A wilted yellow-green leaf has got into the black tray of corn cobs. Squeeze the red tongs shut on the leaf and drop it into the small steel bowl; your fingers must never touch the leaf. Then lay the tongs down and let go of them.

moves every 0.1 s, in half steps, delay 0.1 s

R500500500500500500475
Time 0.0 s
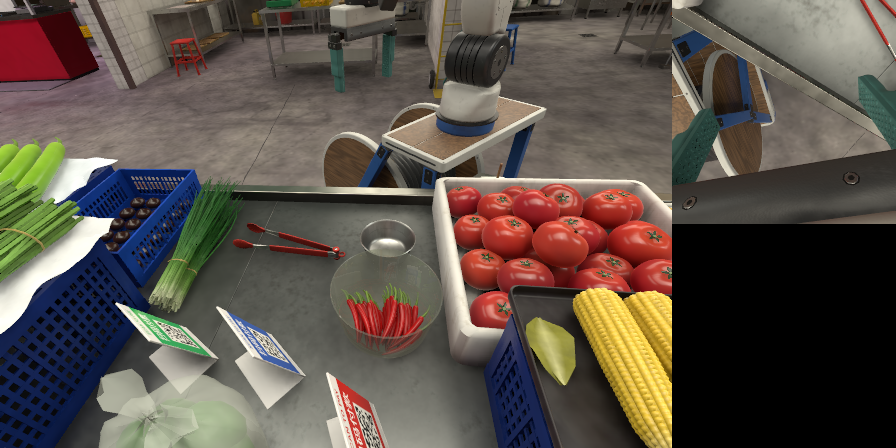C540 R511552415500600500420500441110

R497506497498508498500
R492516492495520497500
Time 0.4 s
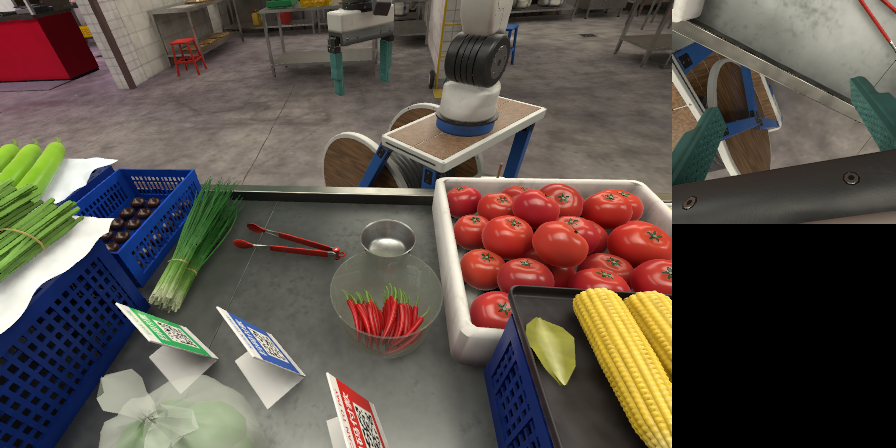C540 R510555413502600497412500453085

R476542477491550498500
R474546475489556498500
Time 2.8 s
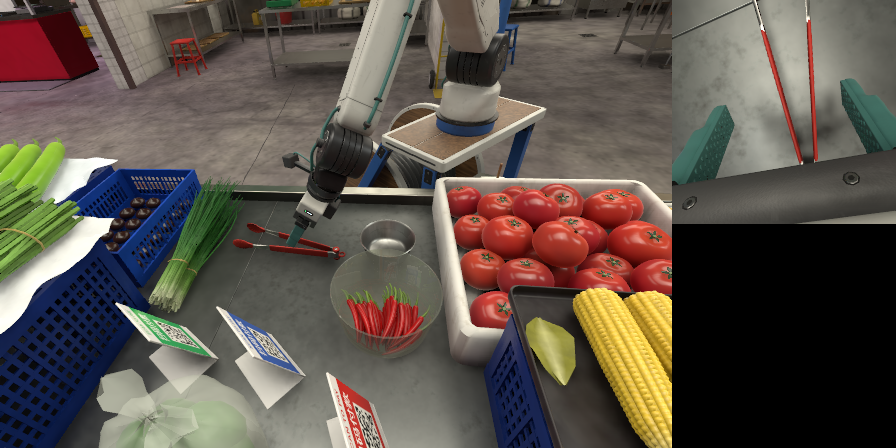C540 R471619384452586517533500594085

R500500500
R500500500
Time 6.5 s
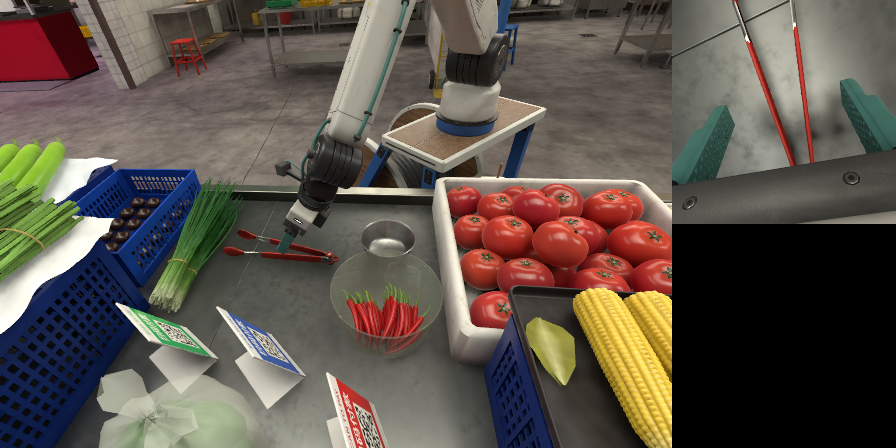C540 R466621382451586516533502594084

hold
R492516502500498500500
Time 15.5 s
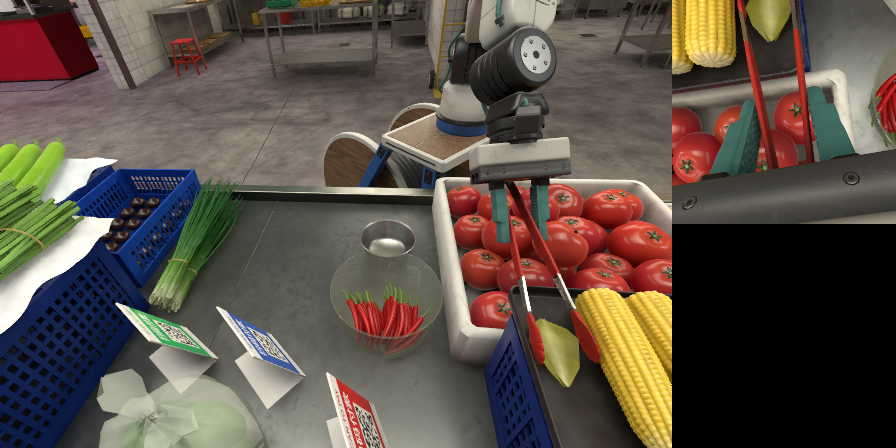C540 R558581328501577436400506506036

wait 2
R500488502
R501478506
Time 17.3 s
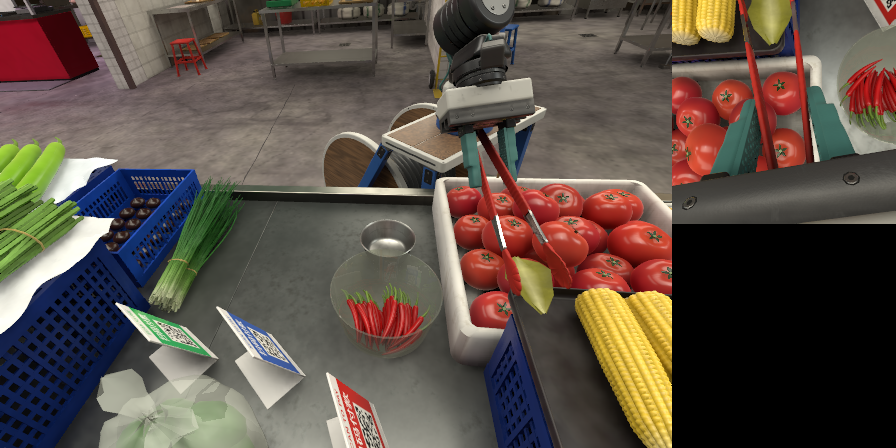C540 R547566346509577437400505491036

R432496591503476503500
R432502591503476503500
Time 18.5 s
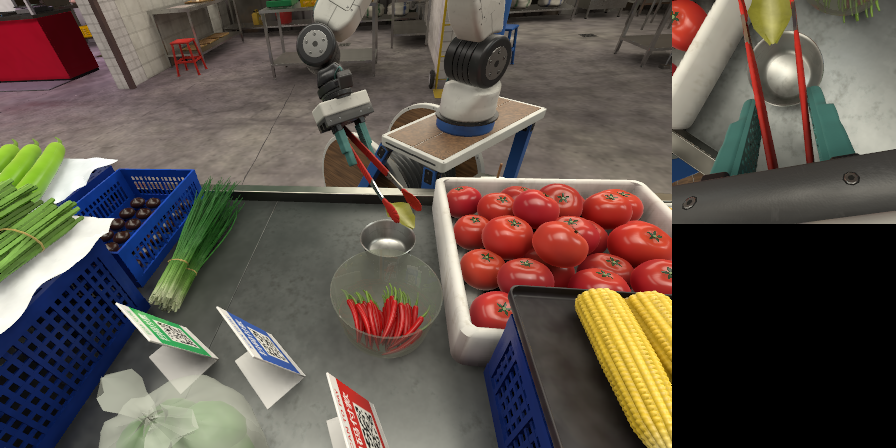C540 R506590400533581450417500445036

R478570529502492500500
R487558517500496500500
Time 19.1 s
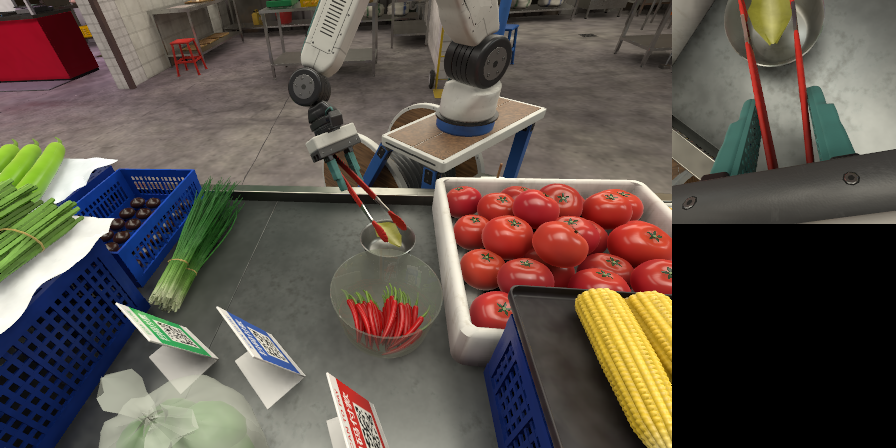C540 R503606405534581453419500441036

R500498500
hold
hold
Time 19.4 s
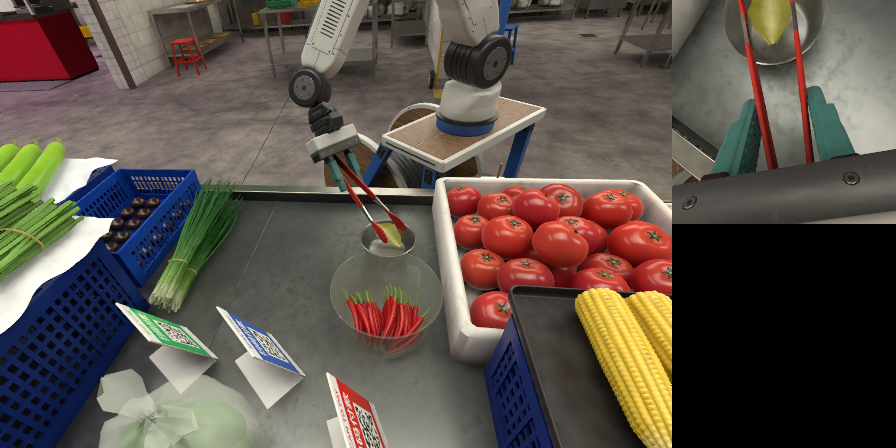C540 R503606405534581453419500441036

hold
R500500500500500500503
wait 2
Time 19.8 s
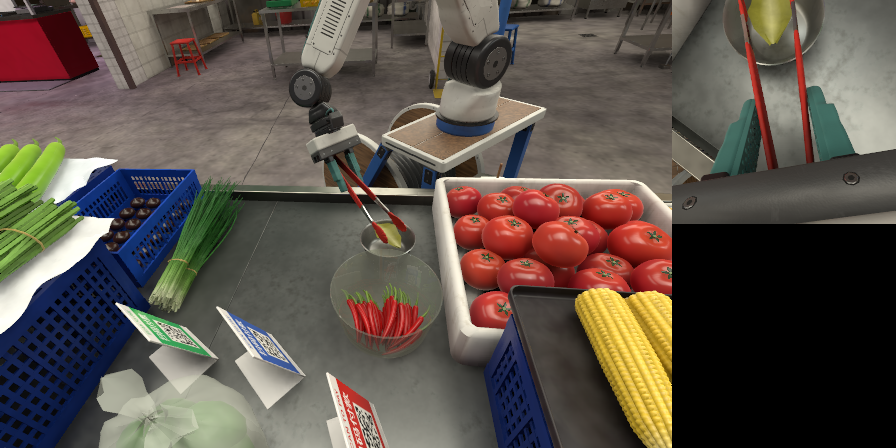C540 R503606405534581453419500441036

hold
hold
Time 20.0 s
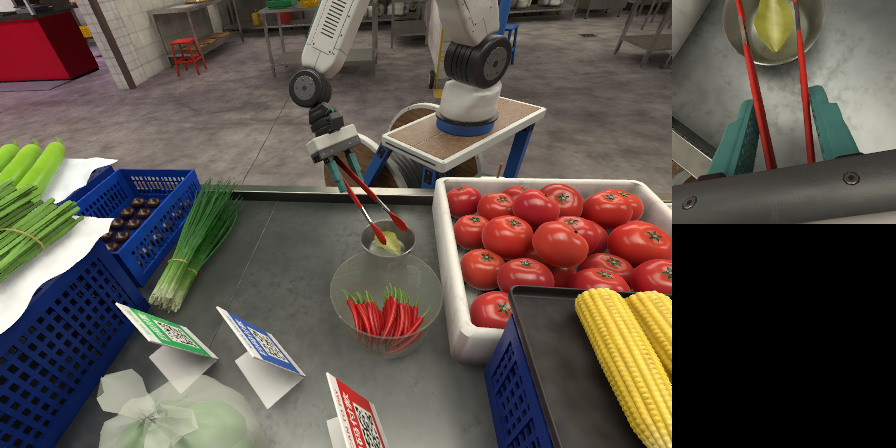C540 R503606405534581453419500441039

hold
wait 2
R500498500500500498490
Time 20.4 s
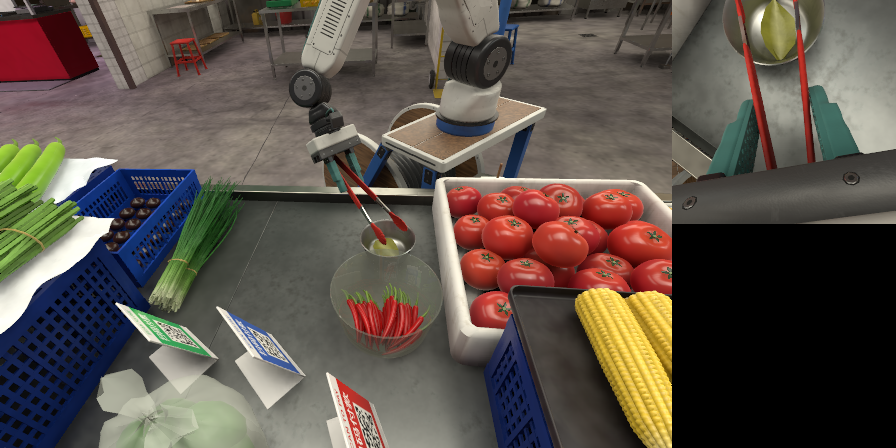C540 R503606405534581453419500441039

R500498500500500498490
R500500500500500500490
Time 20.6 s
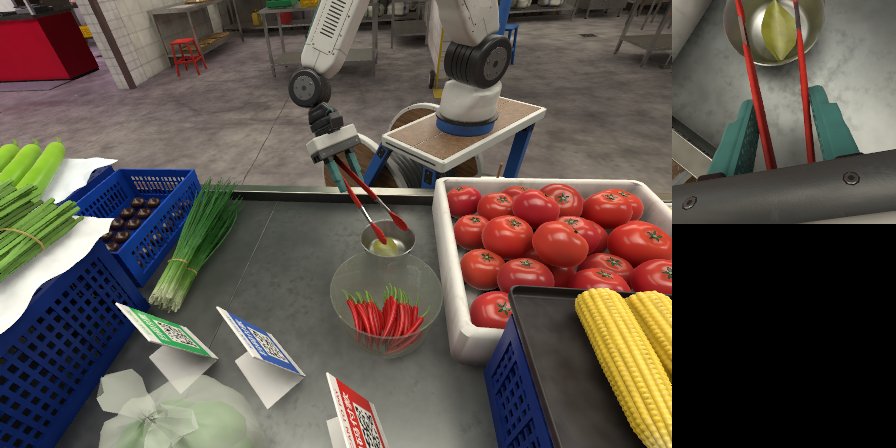C540 R503606405535581453419500441039

hold
hold
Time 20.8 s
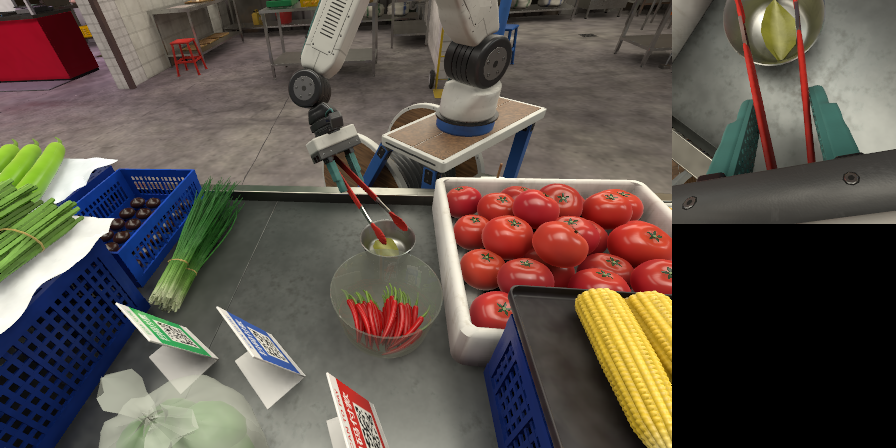C540 R503606405534581453419500441030

R500498500500500500493
hold
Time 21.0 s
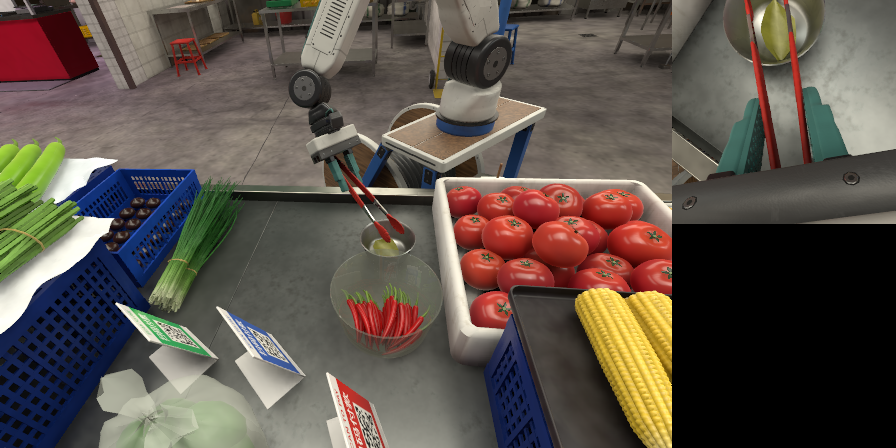C540 R503606405534581453419500441030

hold
hold
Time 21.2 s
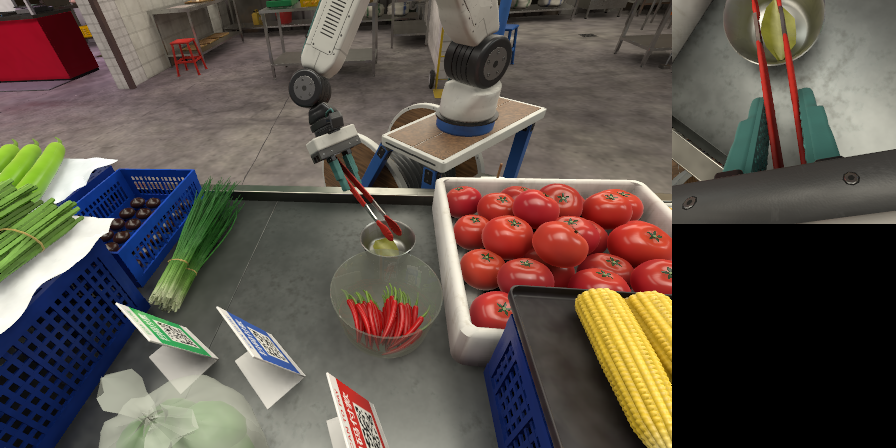C540 R503606405534581453419500441024

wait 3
R489484498
R479470496
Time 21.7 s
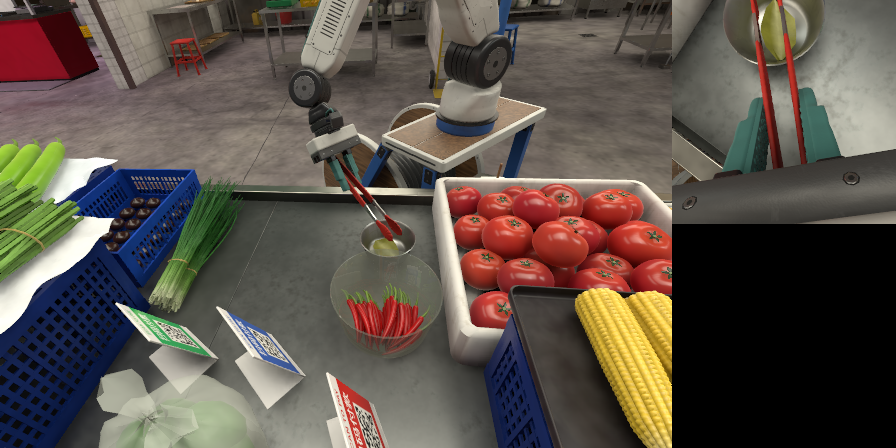C540 R502605404534581453419500441024

R463468492
R448472485
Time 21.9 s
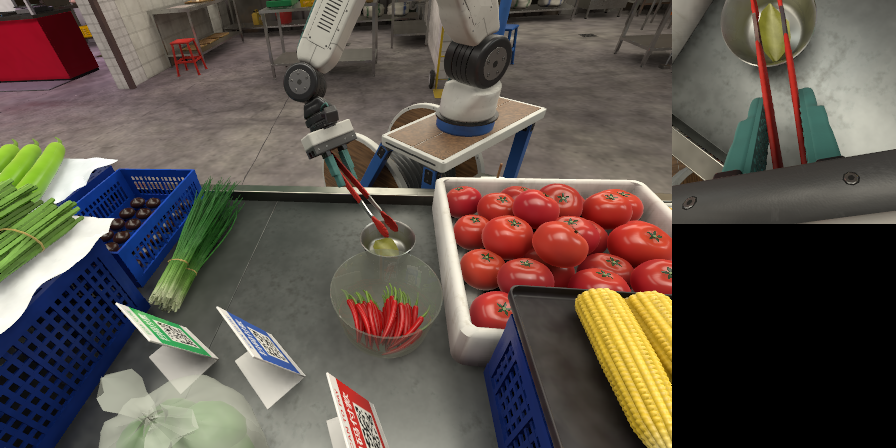C540 R498601404534581453419500441024

R428478481
R415482478
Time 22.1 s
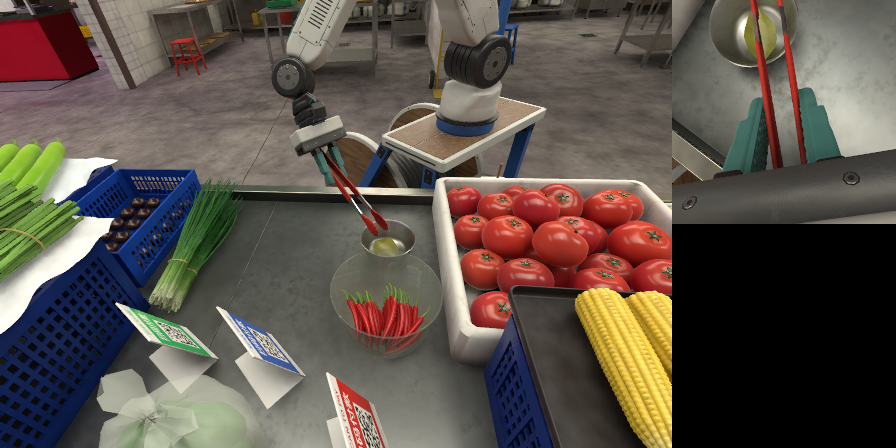C540 R490598402534581453419500441024

R411502477
R413522476
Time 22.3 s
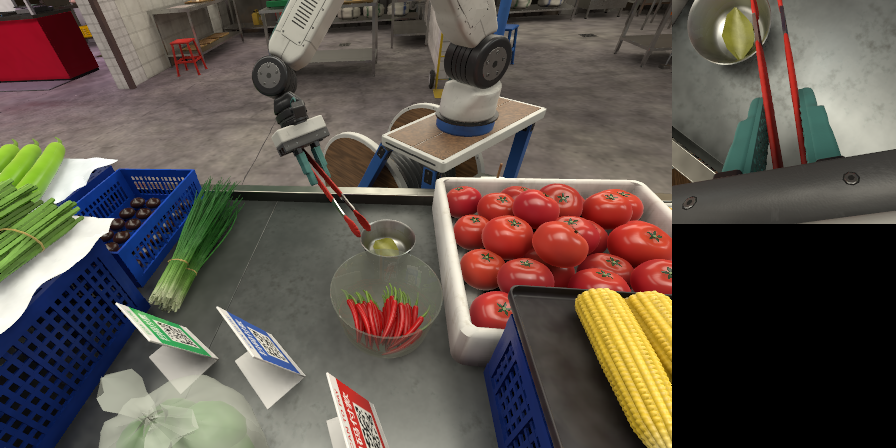C540 R481598399535581453419500441024

R423546478498500500500
R435562482
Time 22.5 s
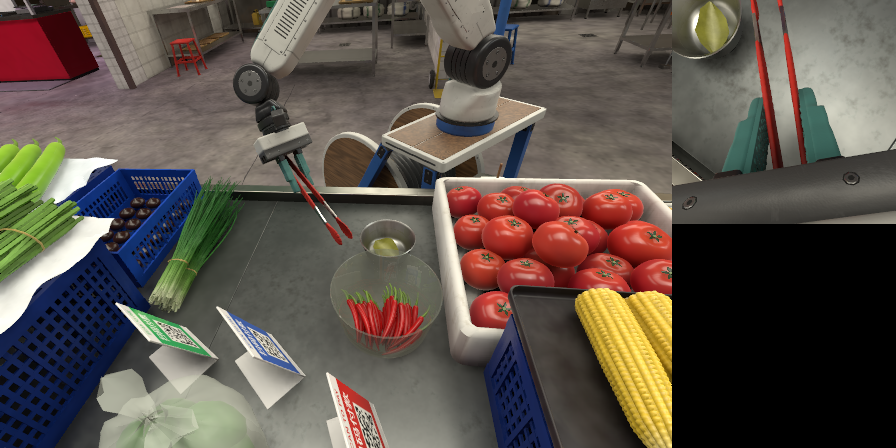C540 R472603397535581453419500441024

R450578486
R465584491
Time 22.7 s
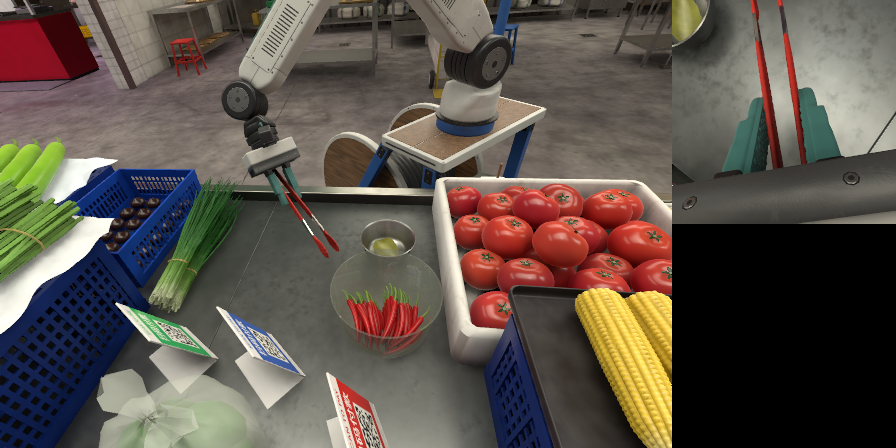C540 R466611395535581453419500441024

R482578494
R494568499
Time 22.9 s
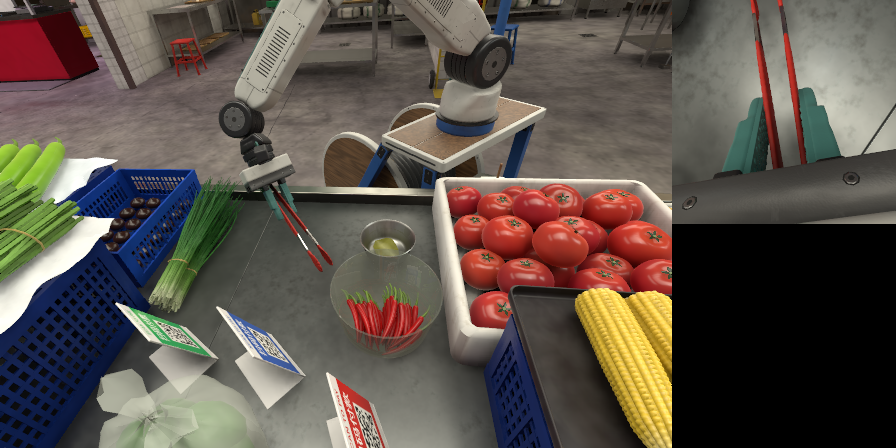C540 R464620394535581453419500441024

R498554500
R500546502
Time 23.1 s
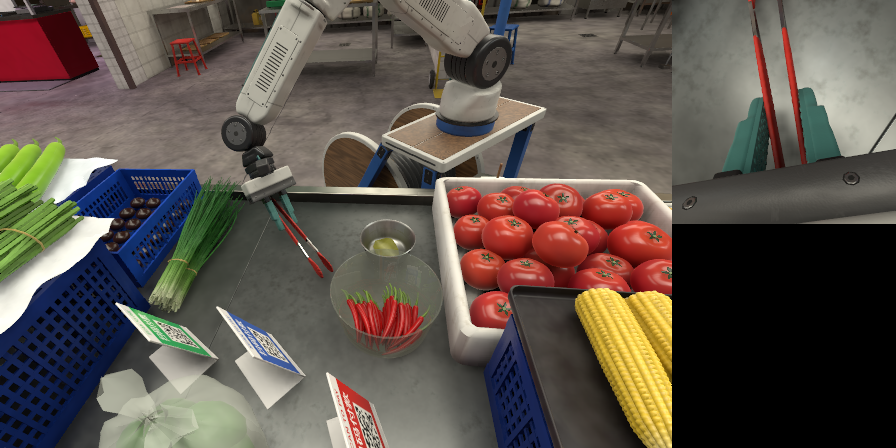C540 R463627394535581453419500441024

R502536500
R500530500
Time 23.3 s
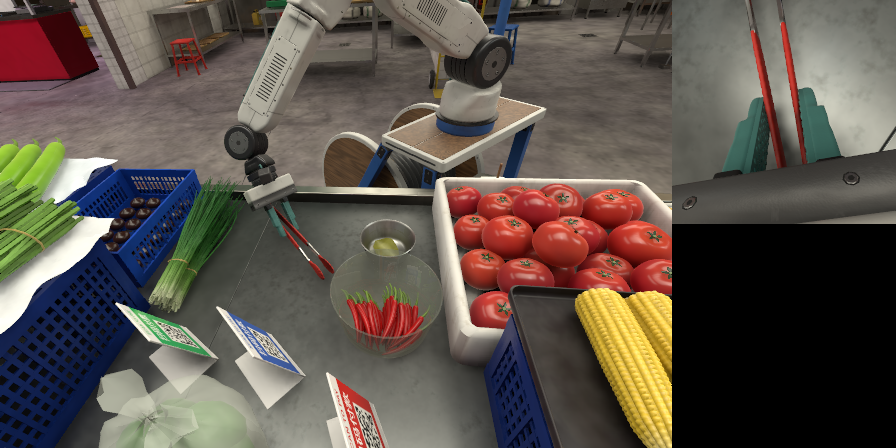C540 R463631394534581453419500441024

R500524500
R500518502
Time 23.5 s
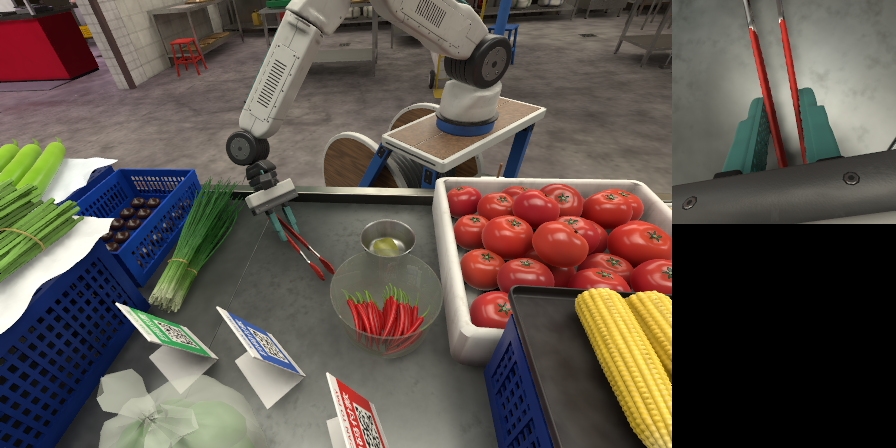C540 R463634394535581453419500441024

R500508500
R500502500
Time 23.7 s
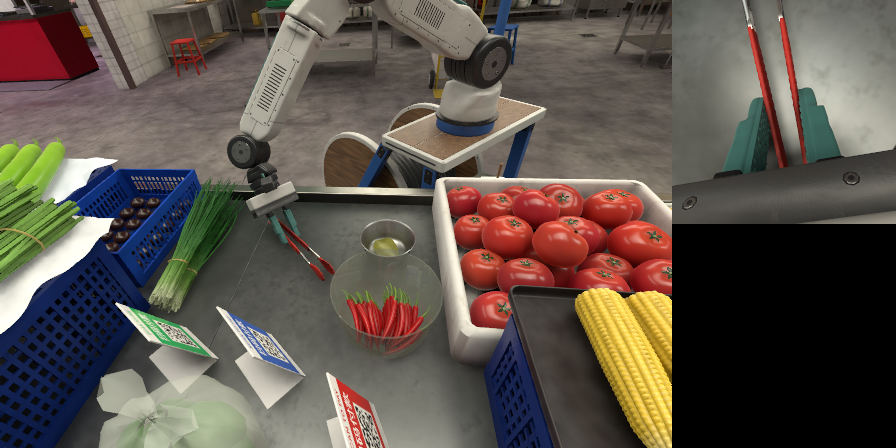C540 R463635394534581453419500441024

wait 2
R500500500500500500540
R500500500500500500540
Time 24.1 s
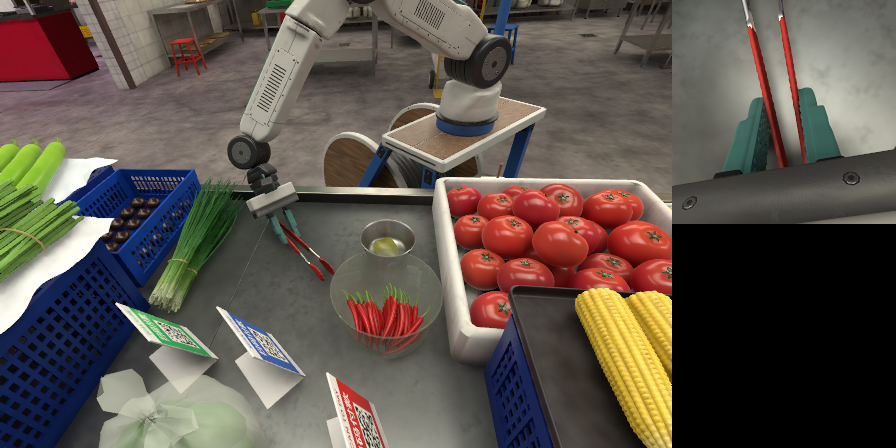C540 R463635394534581453419500441024

R500500500500500500540
R500500500500500500540
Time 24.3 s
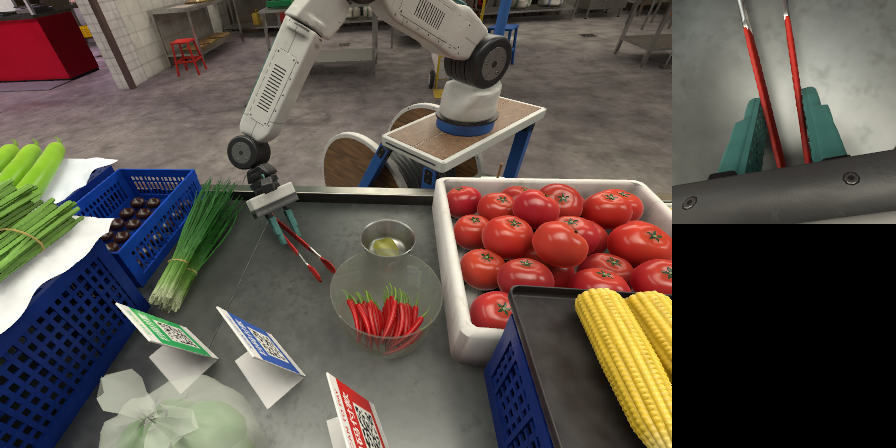C540 R463635394534581453419500441060

R500500502500500500510
hold
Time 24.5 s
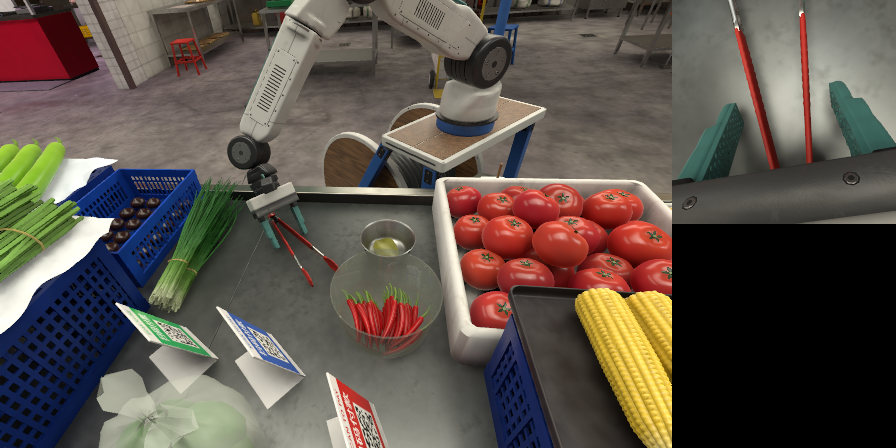C540 R463635394534581453419500441070

R500498500
hold
R500498500
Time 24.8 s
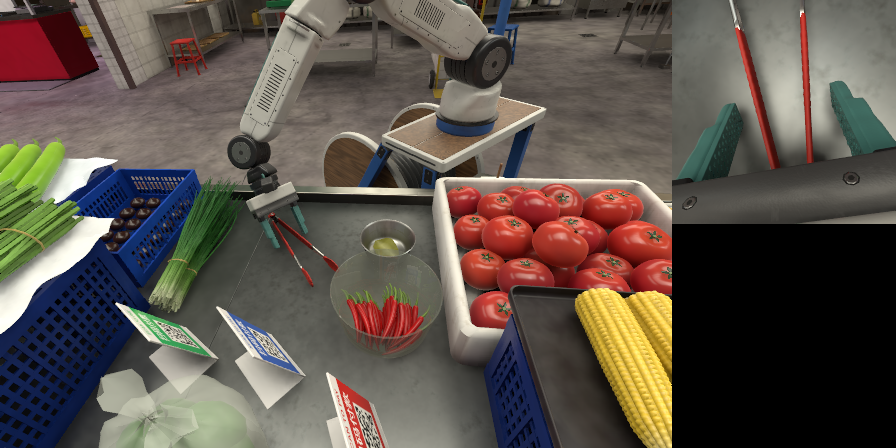C540 R463635394534581453419500441070

R500496500
R500488500
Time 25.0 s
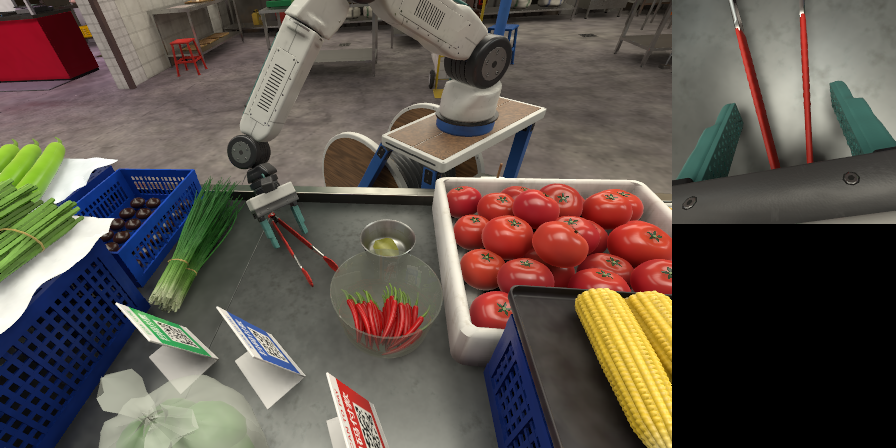C540 R463635394534581453419500441070

R500478500
R500466502
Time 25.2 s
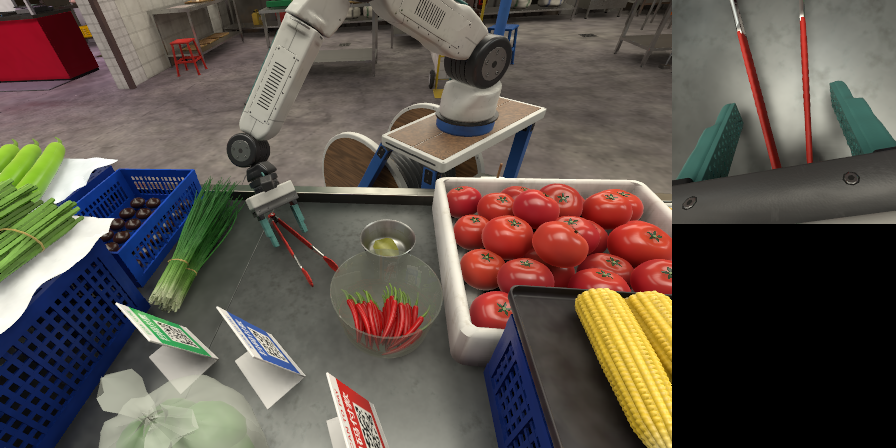C540 R463632394534581453419500441070

R499456504
R497442507
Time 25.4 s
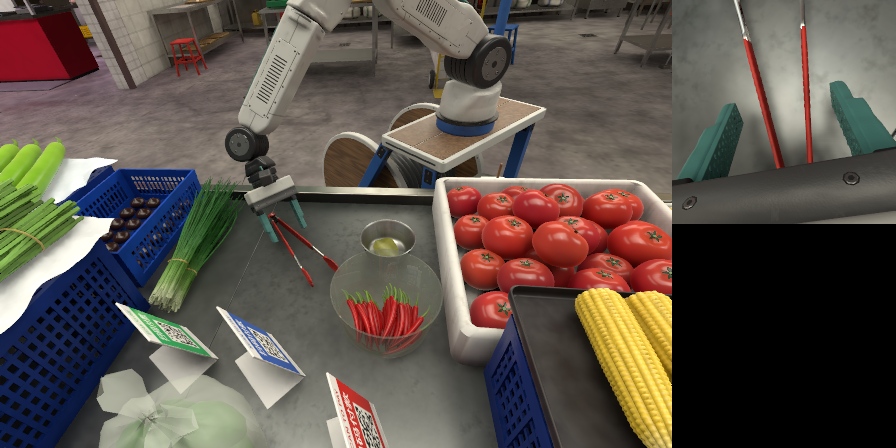C540 R463628395534581453419500441070

R494426510
R492424512
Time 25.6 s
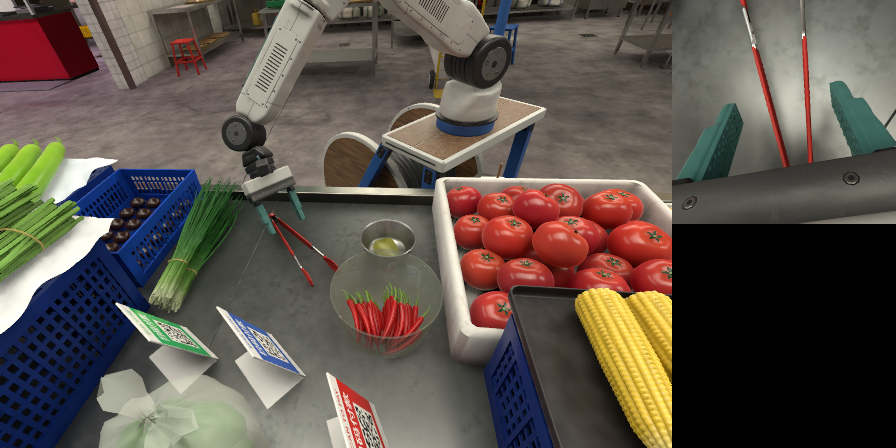C540 R463620396534581452419500441070

R490436510
R493458508
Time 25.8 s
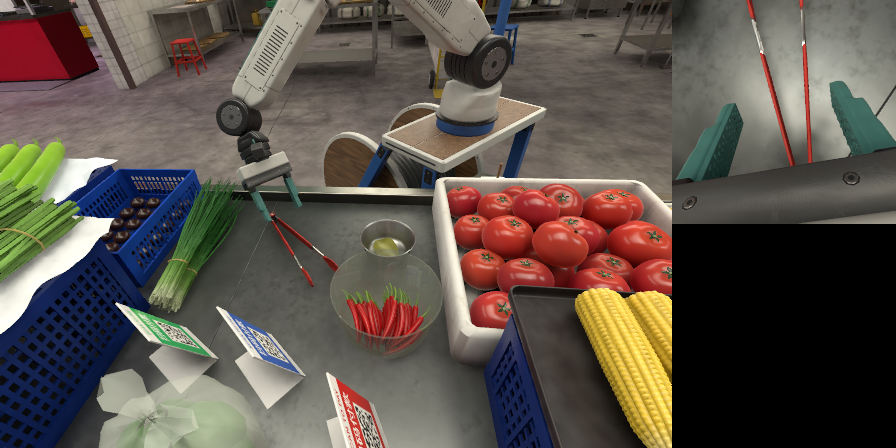C540 R461612397534581453419500441070

R498482502
hold
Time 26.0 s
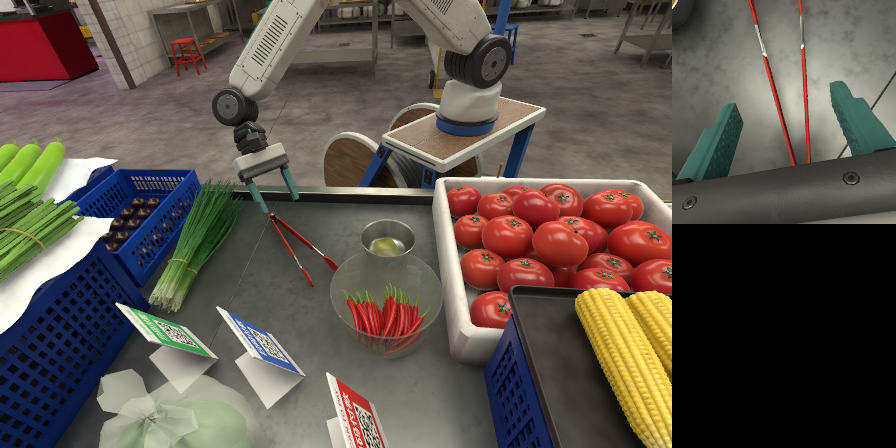C540 R461610397534581453419500441070

hold
hold
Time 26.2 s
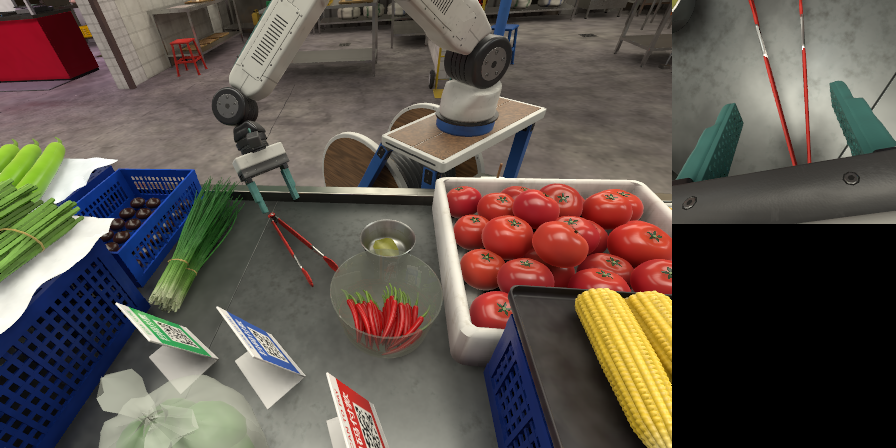C540 R461610397534581453419500441070

hold
hold
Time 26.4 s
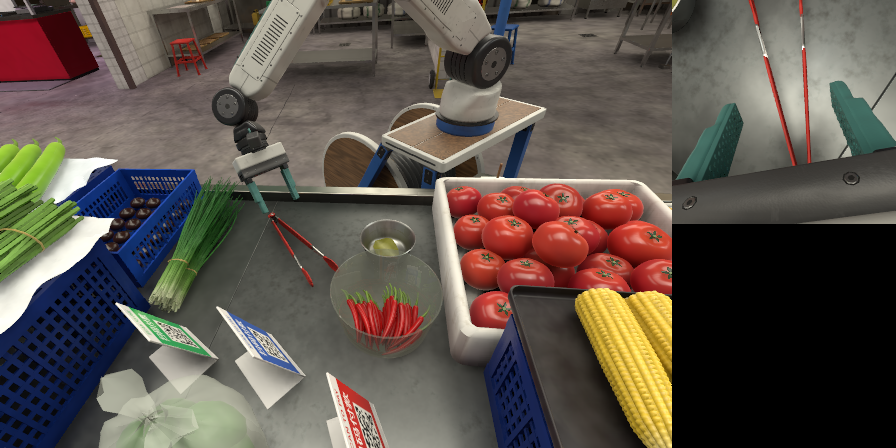C540 R461610397534581453419500441070

hold
hold
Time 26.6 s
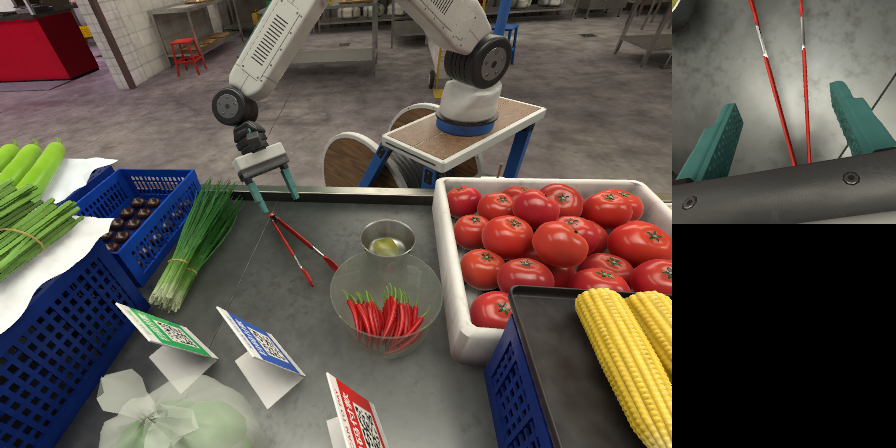C540 R461610397534581453419500441070

hold
hold
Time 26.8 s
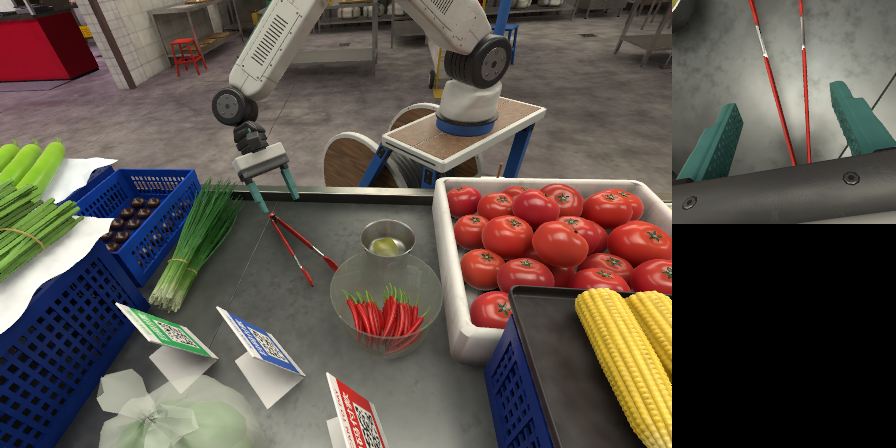C540 R461610397534581453419500441070

done
